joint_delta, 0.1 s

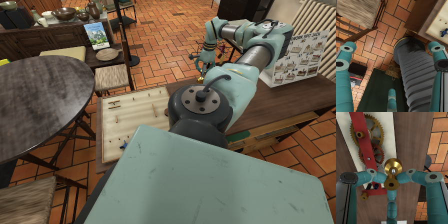R joints 86 118 -102 75 -111 90 -163, 70 -764 151, 0 0 -100, 4 -100 0, 20, tips 0 -19 132, 16 8 131, -15 8 131. L joints 112 20 -93 91 -107 115 -57, 488 56 375, 0 0 -100, 0 -100 0, 142, tips 0 82 147, 71 -41 147, -71 -41 147. Torso joints 387. Base. Head -71 53. Camera 48 -74 653, 19 -57 -80, -95 -33 0

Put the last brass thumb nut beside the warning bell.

R509497482489505484490485t500506497i493494495m508496495 B500500500
